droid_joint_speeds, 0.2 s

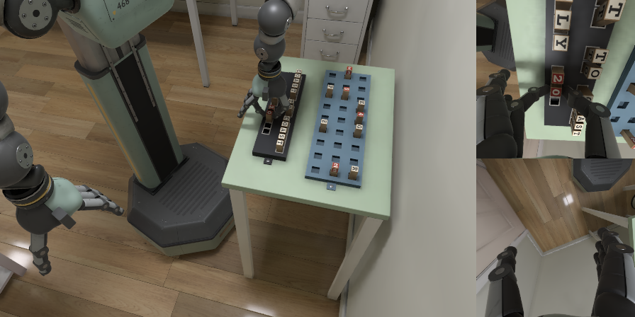R joints -7 126 -6 120 -59 23 37, 391 -467 232, 0 0 -100, 0 100 0, 126, tips 0 -75 145, 23 74 147, 0 74 147, -23 74 147. L joints 92 28 -116 116 -67 -9 17, 413 114 37, 0 0 -100, 93 36 0, 16, tips 0 18 145, 23 -78 145, 0 -16 146, -23 -82 144. Torso joints 761. Base. Camera 811 -484 803, -40 44 -81, 80 59 -7

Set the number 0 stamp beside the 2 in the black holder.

[0.00, 0.00, 0.00, 0.00, 0.00, 0.00, 0.00, 0.00, 0.000, 0.000, 0.000, 0.000, 0.000, 0.000, 0.000, 0.000, 0.000, 0.000, 0.000, 0.000, 0.03, 0.01, 0.02, 0.02, -0.03, 0.03, 0.01, 0.78, 0.000, 0.035, 0.001, 0.000, -0.042, -0.021, 0.000, -0.036, 0.001, 0.000, -0.037, -0.021, 0.000, 0.000, 0.000, 0.00]
